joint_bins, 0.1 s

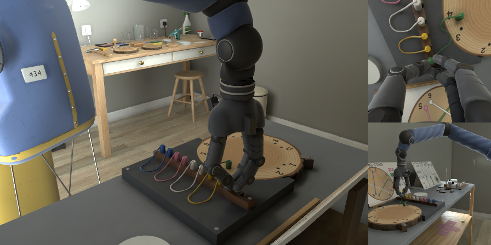R joints 122 28 -121 100 -69 25 106, 792 -132 46, 1 3 -100, 59 81 3, 0, tips 0 -10 175, 15 16 178, -15 -1 175. Torso joints 481. Camera 958 -666 397, -43 82 -38, 89 46 -1

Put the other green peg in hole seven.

131 127 128 127 127 132 127 0 128 128 128 128 128 128 128 128 128 128
